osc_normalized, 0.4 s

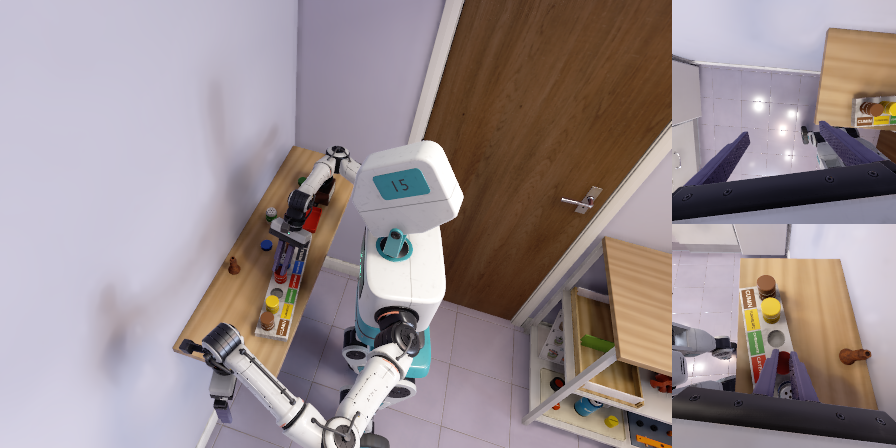R 401 -92 93, 19 41 -89, 91 -41 0, 20. L 441 370 235, 0 0 -100, 0 -100 0, 128. Base. Camera 258 752 1335, -2 -65 -76, -99 -7 9

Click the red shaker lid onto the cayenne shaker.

[0.002, -0.003, -0.118, 0.000, 0.000, 0.000, 0.69, 0.000, 0.000, 0.000, 0.000, 0.000, 0.000, -1.00, 0.000, 0.000, 0.000]
